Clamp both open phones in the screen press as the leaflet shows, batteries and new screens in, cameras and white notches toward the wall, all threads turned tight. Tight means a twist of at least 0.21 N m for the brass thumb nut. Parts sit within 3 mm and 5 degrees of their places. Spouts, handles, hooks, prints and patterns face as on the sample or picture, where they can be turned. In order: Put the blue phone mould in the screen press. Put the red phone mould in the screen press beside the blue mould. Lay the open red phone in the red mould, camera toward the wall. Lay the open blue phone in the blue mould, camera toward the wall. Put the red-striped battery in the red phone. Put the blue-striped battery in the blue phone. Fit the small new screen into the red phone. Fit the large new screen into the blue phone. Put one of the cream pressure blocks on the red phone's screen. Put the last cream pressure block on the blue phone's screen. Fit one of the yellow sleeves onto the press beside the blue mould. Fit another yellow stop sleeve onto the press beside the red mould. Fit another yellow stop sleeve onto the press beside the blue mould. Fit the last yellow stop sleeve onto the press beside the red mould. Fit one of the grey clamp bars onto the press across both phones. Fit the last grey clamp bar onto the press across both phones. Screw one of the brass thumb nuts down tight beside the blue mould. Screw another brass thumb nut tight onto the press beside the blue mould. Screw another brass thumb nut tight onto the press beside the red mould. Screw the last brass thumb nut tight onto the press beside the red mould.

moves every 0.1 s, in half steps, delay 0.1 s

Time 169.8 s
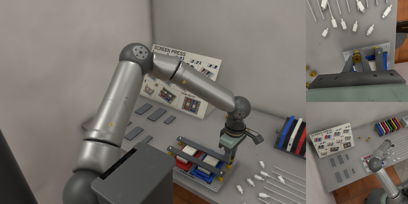C533 R563675415500600501421500438025e484573420

R504500498498618501500e486536522
R502500499500616500500
R501500497500616500500
R501500497500608500500e489534519
R501500497500568500500
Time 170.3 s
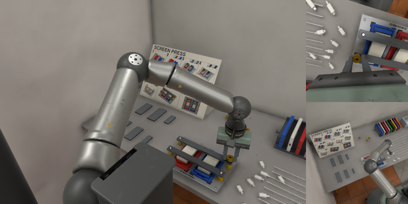C533 R564675415500600501410500544025e481582426

hold
hold
hold
R499500498498450501510
R499500498498400501508
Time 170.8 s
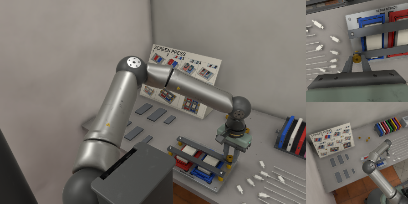C533 R564675415500600501427500568025e480585427

R502500499500384500500
R500500500500384500500e509470482
R500500500500384500500
R500500500500384500500
R500498500500384500500e513470481
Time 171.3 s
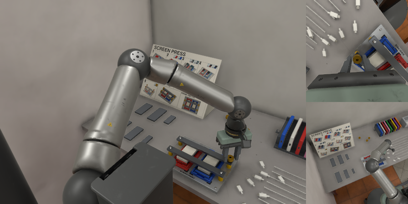C533 R564675415500600500404500471033e483577423

R500500500500384500500
R500502500500384500500
R500500500500384500500
R498498501500384500500e517472472
R500498500500384500500
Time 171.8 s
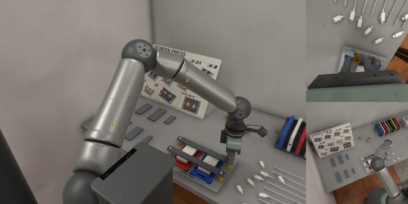C533 R564675415500600500484500401033e487568415

R500500500500384500500
R500500500500384500500
R500500500500384500500
R500500500498384501500e520480473
R500500500500384500500
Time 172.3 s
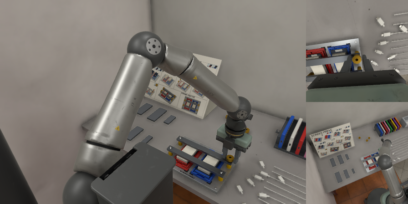C533 R564675415500600500582500442033e494560406

R500500500500386500500
R501498497500386500500
R500500500500384500500
R500500500500384500500e520488468
R500500500500384500500
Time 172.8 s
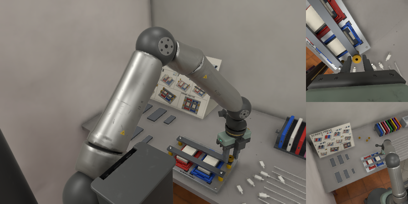C533 R564675415500600500588500548033e500555396

R498500501500384500500
R500500500500400500487
R500500500500484500500
R500500500500572500500
R500500500500610500500e475510536
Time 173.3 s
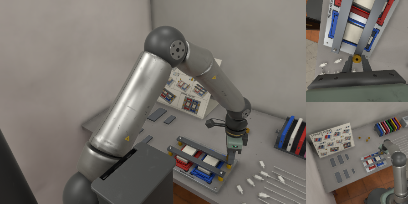C533 R564675415500600500528500596027e505553390

R500500500500616500493
R500500500500616500504
R500500500500616500500
R501500502500616500500e473520542
R501500502500616500500
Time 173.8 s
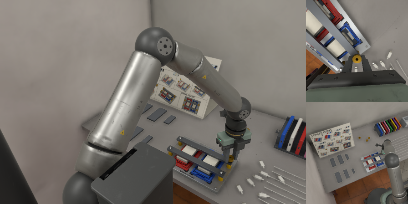C533 R563675415500600500598500520027e498556399

R503500501500616500500
R503500501500616500500
R503500501500616500500
R503500501500616500500e476532538
R503500501500616500500
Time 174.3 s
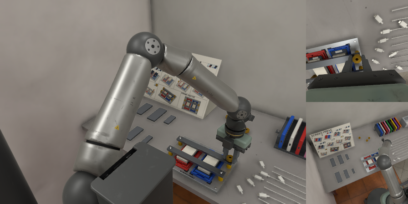C533 R563675415500600500561500421027e492562409

R503500501499616498500
R504500500499616498500
R504500500500616500500
R504500498500616500500e483538530
R504500498498616501500
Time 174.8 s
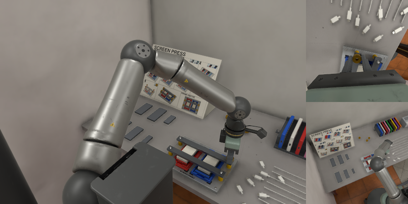C533 R563675415500600500455500411027e486570418

R504500498498616501500
R504500498499616498500
R504500498499618498500e484536523
R501500497500618500500
R501500497500616500500
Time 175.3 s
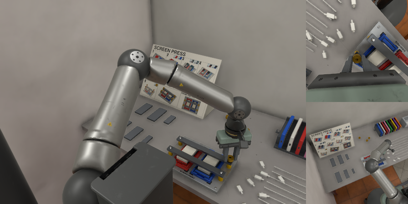C533 R563675415500600501400500501027e482580424

R501500497498608501500e490532516
R501500497498568501500
hold
hold
hold
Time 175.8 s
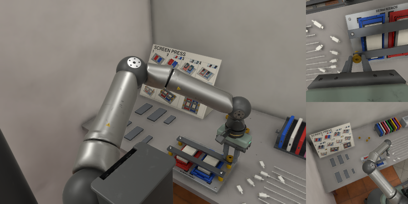C533 R564675415500600500427500568027e480585427

R499500498500452500510
R499500498500404500506e507476488
R501500497500388500500
R501500502500388500500
R500500500500388500500e510472484
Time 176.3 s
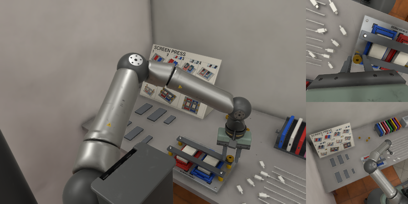C533 R564675415500600500402500518033e481581425

R500500500499388498500
R498500501500388500500
R500498500500388500500
R502500499500388500500e514472478
R500500500500388500500
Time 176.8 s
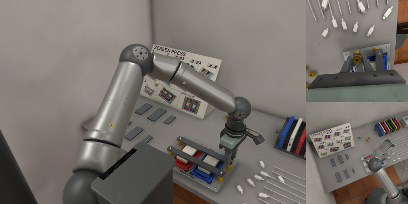C533 R564675415500600500438500422033e485572419

R500500500500388500500
R500498500500388500500
R498500501498388501500e516474474
R500500500500388500500
R500500500500388500500
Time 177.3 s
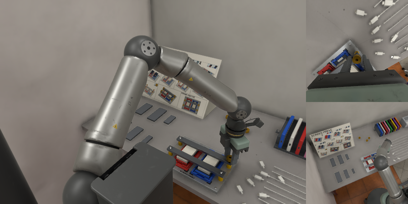C533 R564675415500600500540500408033e490564412

R499500498500388500500
R500500500500388500500e517480472
R500500500500388500500
R500500500500388500500
R500500500500388500500
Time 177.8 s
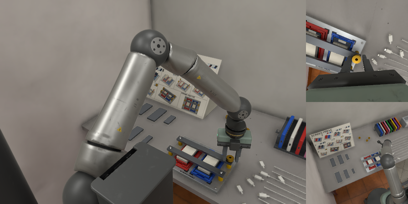C533 R564675415500600500600500492033e496558403

R500498500500390500500
R500498500500390500500
R500500500500388500500
R500500500500388500500e521490470
R500500500500388500500
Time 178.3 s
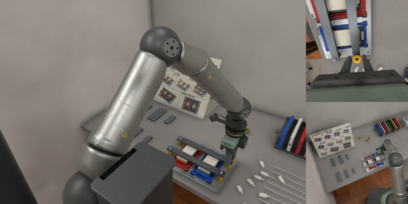C533 R564675415500600500555500584033e503553393

R499502498500388500500e533492453
R499502498500388500500e551492427
R500498500500396500488e556496418
R503498501502438499500
R501500502503480501500
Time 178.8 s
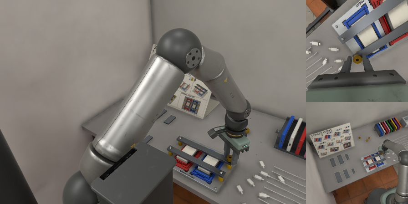C533 R564675415500600499454501589028e513551377

hold
R502500499500502500500
R502500499500502500495
hold
hold
R502500499500550500500e506502490
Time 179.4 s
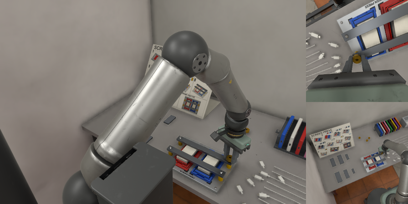C533 R563675415500600500445500584025e515551375

R502500499500596500500
R502500499500610500500e487498519
R502500499500612500500
R502500499500614500500
R502500499500612500500
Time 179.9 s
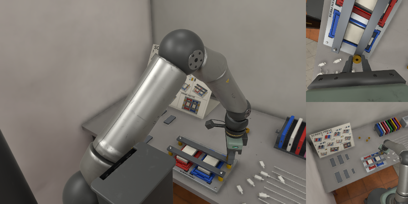C533 R563675415500600500529500596025e513551378

R502500499500612500500
R502500499498612501500
R502500499498612501500
R502500499500612500500
R502500499500612500500
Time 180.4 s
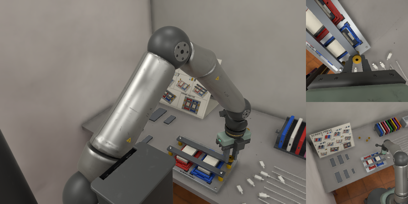C533 R563675415500600500598500522025e507552386

R502500499498612501500
R502500499498612501500
R502500499500612500500
R502500499500612500500
R502500499500612500500
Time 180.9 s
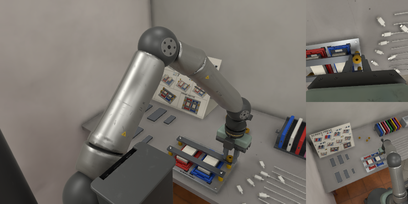C533 R563675415500600500567500426025e501554396

R502500499500612500500
R502500499500610500500
R502500499498610501500
R502500499498612501500
R502500499499612498500
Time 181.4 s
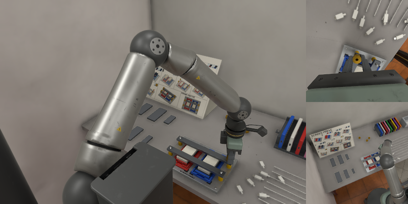C533 R563676415499600500469500405025e495559405

R502500499499612498500
R502500499500612500500e474532539
R500500500500614500500
R499500503499614498500
R501500502500604500500
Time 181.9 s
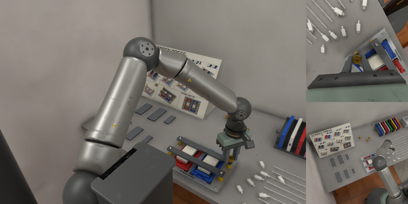C533 R563675415500600500402500480027e489566414

R501500502500564500500
hold
R503500501500504500493
R503500501500502500500
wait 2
R500500500500500500500
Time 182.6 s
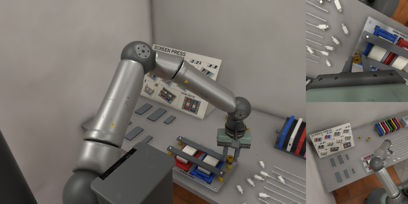C533 R563675415499600500402499518027e486570418

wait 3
R500500500500500500510
R500500500500500500508
hold
hold
R500494500
R501480502
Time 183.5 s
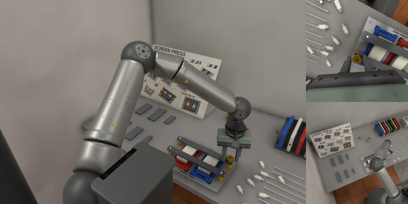C533 R563675415499600500402499519035e486570418

R504466509502492499500
R510462522500476500500
R517472541500456500500
R526494563500432500500
R531510574500416500508
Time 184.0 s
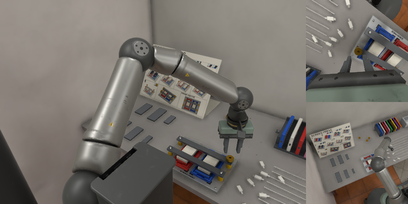C533 R566668420500600500400500500035e486567416

R535518581500410500500
R535520581500410500500
R535520581502410499500
R533518582502410499500
R534518584500408500500
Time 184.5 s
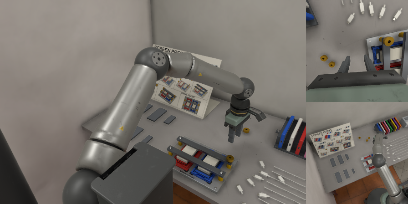C533 R575672442499600500434499425043e497576416

R535520583500408500500e546568502
R535520581502410499500
R530518576502416499500
R528518562502432499500
R519522544502452499500
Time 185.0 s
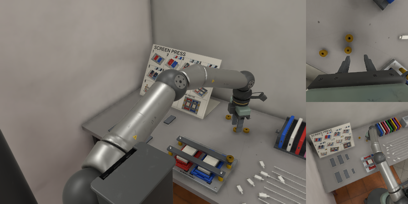C533 R584677464500600499514499401043e511596416

R509524524500474500500
R503522510500490500500
hold
hold
hold
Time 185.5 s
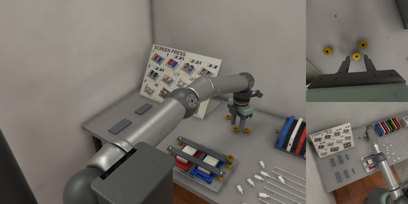C533 R587683470500600499538499407043e518609414

hold
R501512502
R501522502
R500526500
R498520501
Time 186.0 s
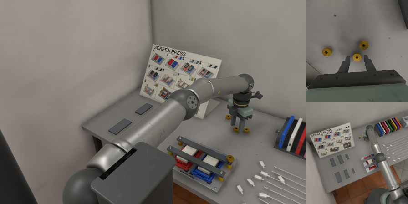C533 R587686471500600499537499407043e518611414

R500514500
R501504502
hold
R500500500502500499478
hold
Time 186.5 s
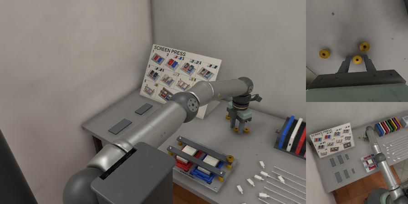C533 R587688471500600500537500407043e518612414

hold
R500500500
hold
R500500500500500500493
R500500500500500500504
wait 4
R500482500
R498464496500496500500
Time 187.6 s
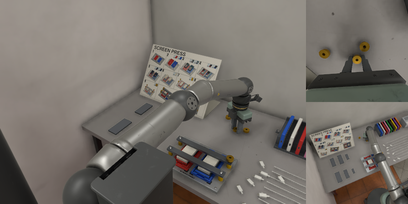C533 R587688471500600500537500407027e518611414

R492450484500480500500
R484446466498460501500
R473456444498438501500
R463474429500418500500
R459484420500410500500
